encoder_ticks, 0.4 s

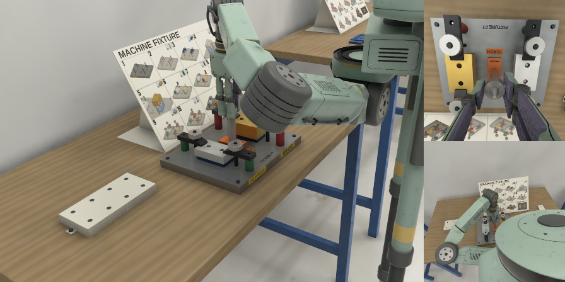R joints -74 106 60 130 58 101 132, 531 18 136, 0 0 -100, 28 96 0, 29. Torso joints 608. Base. Camera 193 1017 581, 33 -83 -45, -94 -34 -6
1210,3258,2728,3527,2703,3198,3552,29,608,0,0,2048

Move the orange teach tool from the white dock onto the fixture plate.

1210,3256,2730,3528,2706,3197,3551,21,608,0,0,2048
